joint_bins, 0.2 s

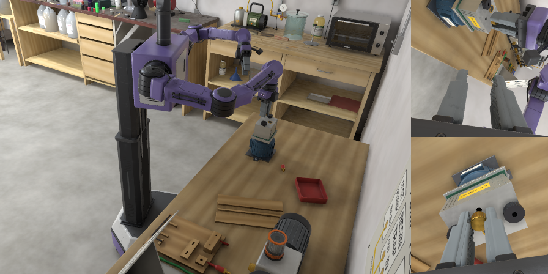R joints 84 15 101 80 41 121 -126, 528 -7 215, 0 0 -100, 53 85 -1, 18. L joints 146 93 43 128 114 68 23, 415 200 331, 19 -80 -57, 15 -55 82, 30. Torso joints 792. Base. Camera 451 -1417 934, -11 84 -53, 98 17 6

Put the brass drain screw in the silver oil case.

126 129 127 129 128 126 130 0 128 128 128 128 128 128 128 82 128 128 128 128
